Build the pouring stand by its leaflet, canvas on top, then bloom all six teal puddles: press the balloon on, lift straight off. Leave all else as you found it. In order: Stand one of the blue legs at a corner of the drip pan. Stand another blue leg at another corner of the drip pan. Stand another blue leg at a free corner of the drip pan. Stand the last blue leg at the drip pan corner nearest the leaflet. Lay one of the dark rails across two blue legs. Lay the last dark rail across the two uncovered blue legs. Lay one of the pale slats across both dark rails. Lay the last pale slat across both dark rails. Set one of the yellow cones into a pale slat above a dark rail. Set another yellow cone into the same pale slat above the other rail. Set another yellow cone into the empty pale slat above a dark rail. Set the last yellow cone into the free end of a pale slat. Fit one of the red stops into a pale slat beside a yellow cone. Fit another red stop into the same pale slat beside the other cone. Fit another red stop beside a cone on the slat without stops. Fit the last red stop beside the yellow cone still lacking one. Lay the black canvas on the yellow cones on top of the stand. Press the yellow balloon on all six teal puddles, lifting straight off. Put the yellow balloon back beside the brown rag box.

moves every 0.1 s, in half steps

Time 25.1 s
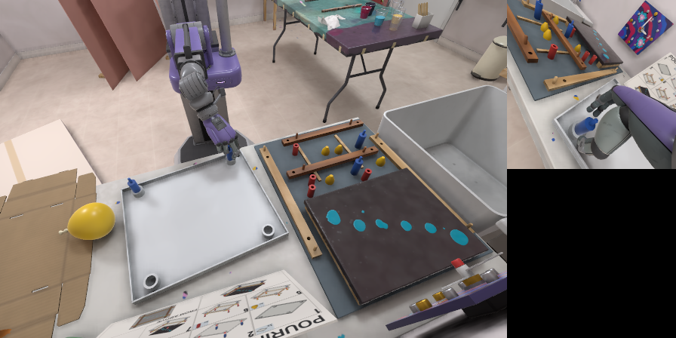C550 R474646391501600501569501428046t515517622i524578623m506578622r491531578l482532570e446598433

R501480503
R514468502
R534458502
R558454507500502500500
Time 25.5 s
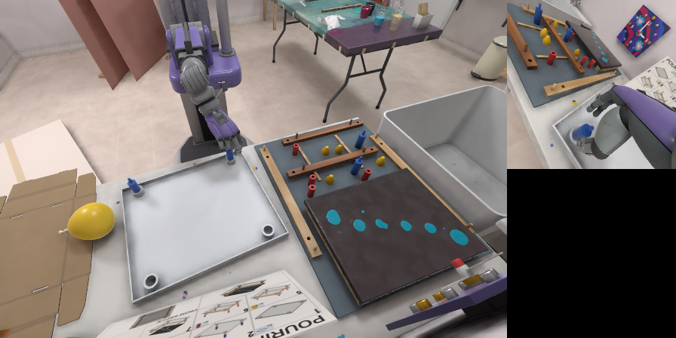C550 R477641392500600501569501428046t515517622i524578623m506578622r491531578l482532570e449594433

R584458510500504500500
R602468512498504499500
R610476511499504497500
R613482512499506497500
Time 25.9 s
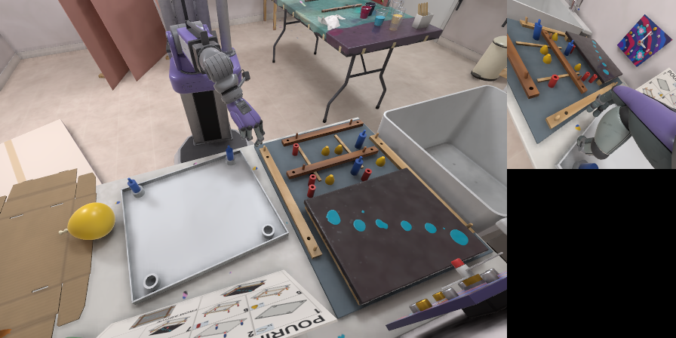C550 R493634394500600501567500426046t515517622i524578623m506578622r491531578l482532570e465588435

R611484512500506500500
R613486512500504500500
R611486512499504497500
R613488512499504497500
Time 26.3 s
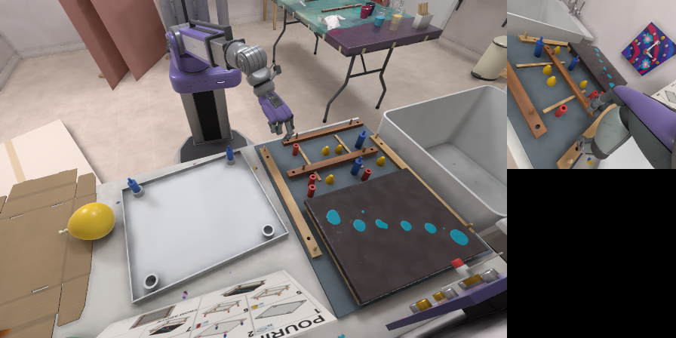C550 R519631397500600501564501423046t515517622i524578623m506578622r491531578l482532570e485586436

R611488513498504499500
R613488512500504500500
R611488512501506498500
R611490512499506497500
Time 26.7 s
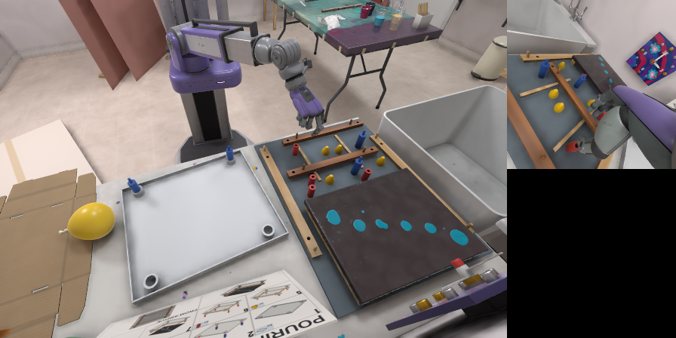C550 R542629399500600501561501421046t515517622i524578623m506578622r491531578l482532570e506584437

R611492512498504499500
R611492512498504499500
R613494512500504500500
R611496513498506499500
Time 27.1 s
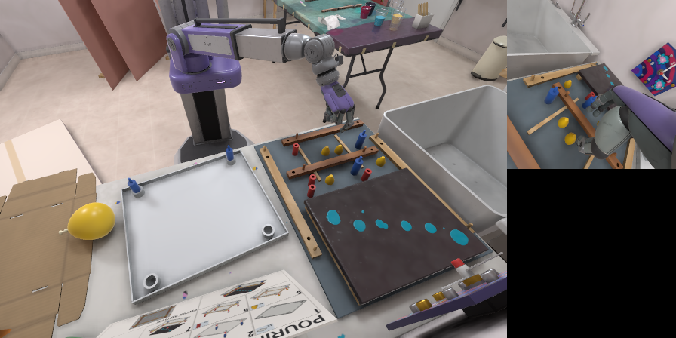C550 R565628402500600500559500419046t515517622i524578623m506578622r491531578l482532570e527582439

R611500513
R601508511499504497500
R584518508501504498500
R558522507
